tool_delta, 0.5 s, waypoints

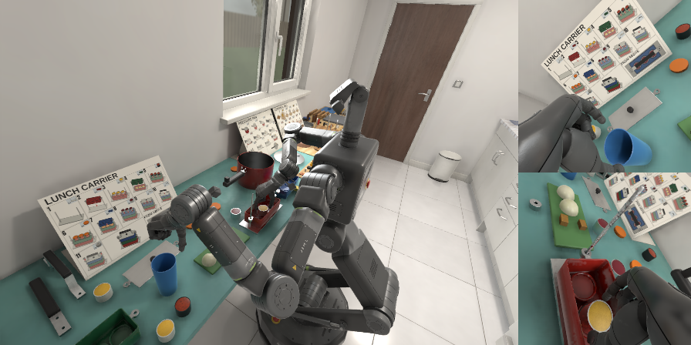R 81 710 871, 0 100 0, -97 0 -25, 31, tips 15 14 125, 15 76 125, 6 45 63, -10 43 56, -22 42 51. L -210 546 488, -3 100 -4, 84 1 -54, 43, tips 15 -6 125, 15 -85 125, 7 -44 74, -10 -40 66, -21 -40 59. Base. Camera 764, 4 51 86, 100 -9 0

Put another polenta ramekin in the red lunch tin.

R477508429499500515501t500500500i500502500m500499511r500498508l501498507 L404576583499486497494t500496500i500503501m500501500r500500500l500500500 B500500500
